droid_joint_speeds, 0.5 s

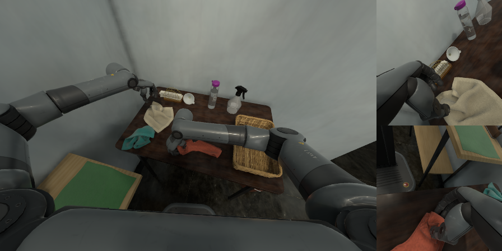R joints 55 25 -75 98 70 -72 -42, 430 62 736, 17 -28 -94, -48 81 -33, 29, tips 17 25 123, 26 70 124, 6 71 124, -14 67 121. L joints 58 67 -64 92 81 -44 6, 675 247 879, -1 -1 -100, -85 53 0, 41, tips 17 -18 124, 26 -76 125, 6 -76 125, -15 -76 121. Torso joints 609. Base. Head 3 53. Camera 124 4 1356, 60 3 -80, 5 -100 0

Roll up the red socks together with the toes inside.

[0.05, -0.03, -0.07, 0.00, -0.09, -0.07, 0.09, 0.90, 0.002, 0.018, -0.003, -0.001, -0.013, -0.002, 0.000, -0.008, -0.002, 0.001, -0.007, 0.000, 0.00, 0.00, 0.00, 0.00, 0.00, 0.00, 0.00, 0.57, 0.000, 0.000, 0.000, 0.000, 0.000, 0.000, 0.000, 0.000, 0.000, 0.000, 0.000, 0.000, 0.000, 0.000, 0.000, 0.000, 0.00, 0.00]
